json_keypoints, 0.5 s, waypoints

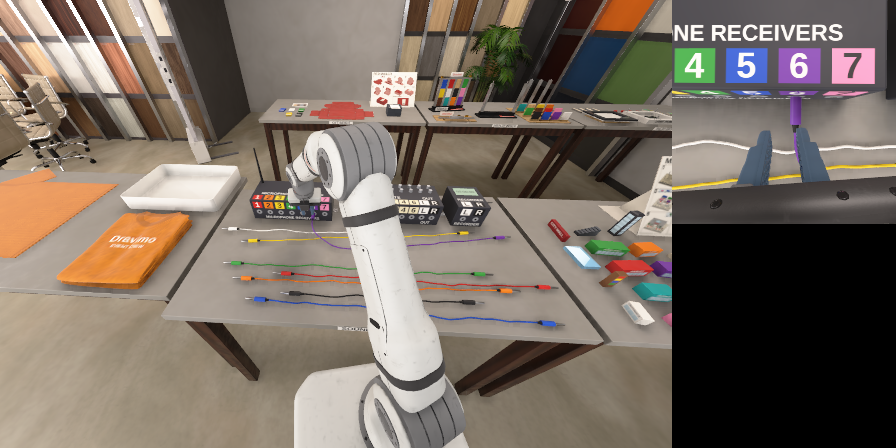R 682 160 941, 33 -3 -94, -9 -100 0, 24. Base. Camera 5 139 1490, 73 -10 -68, -13 -99 0
{"arm": {"points": [642.8, 163.7, 1054.3, 684.5, 181.4, 941.0, 680.4, 138.0, 941.1]}, "base": [0.0, 0.0, 0.000]}

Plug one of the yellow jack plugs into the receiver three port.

{"arm": {"points": [631.8, 218.1, 1051.8, 656.6, 256.0, 938.6, 677.2, 217.6, 938.6]}, "base": [0.2, 0.0, 0.000]}
